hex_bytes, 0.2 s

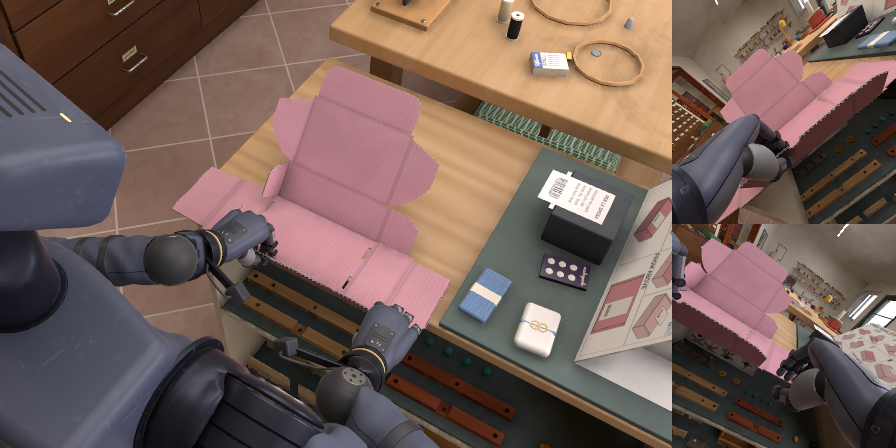R 89 950 536, 11 92 39, 47 -39 79, 14, tips 15 32 125, 21 61 125, 4 62 125, -13 63 122, -28 64 109. L -93 957 685, 21 94 25, -60 33 -73, 0, tips 16 -40 124, 21 -53 126, 3 -51 125, -13 -48 122, -28 -49 110. Base. Camera 1800, 2 78 62, 100 -3 0

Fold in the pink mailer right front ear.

8387C38F25DB89386ED8E800800800800800800800800800800800800800800800800800800800800800FFF800800800800800800800800800800800800800800800800800800
